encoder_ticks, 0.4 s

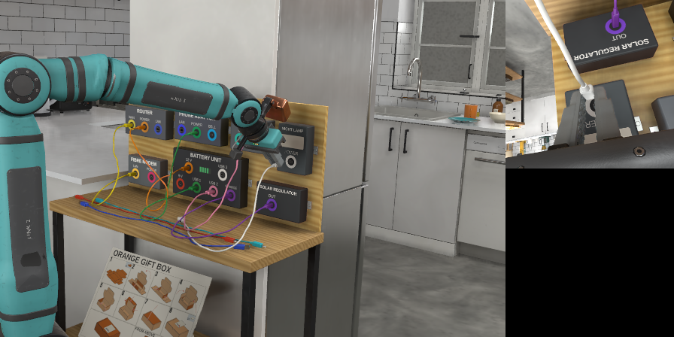R joints 9 -8 109 21 36 -29, 727 -54 211, 71 10 -70, -14 99 0, 12. Camera -525 -1259 545, 68 70 -20, 72 -69 4
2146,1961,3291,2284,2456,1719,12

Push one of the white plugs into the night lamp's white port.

2139,1983,3270,2280,2454,1725,0
